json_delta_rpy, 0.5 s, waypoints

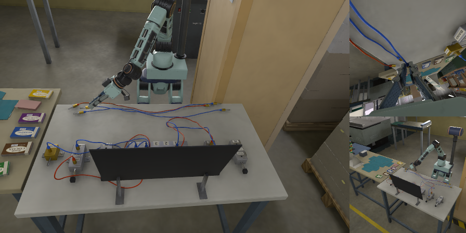R 472 -384 1019, 4 -73 -68, 100 -3 9, 11. Base. Camera 1406 -137 1809, -72 14 -68, 11 99 9

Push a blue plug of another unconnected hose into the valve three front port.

{"arm": {"position": {"x": 66.5, "y": 85.8, "z": 140.7}, "rotation": {"roll": 28.5, "pitch": -9.4, "yaw": -18.0}, "grip": 0.00}}
